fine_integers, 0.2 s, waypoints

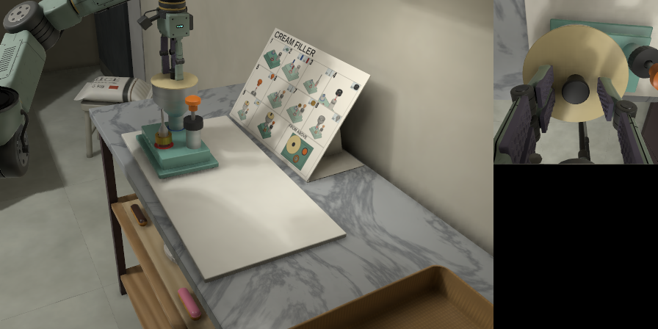R 690 81 226, 0 0 -100, -17 -99 0, 46. Camera 79 -909 664, 56 64 -53, 77 -64 5
68964,8123,22611,31283,-2708,4,4603

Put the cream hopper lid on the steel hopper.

66917,7223,26611,31288,-2785,-19,9917
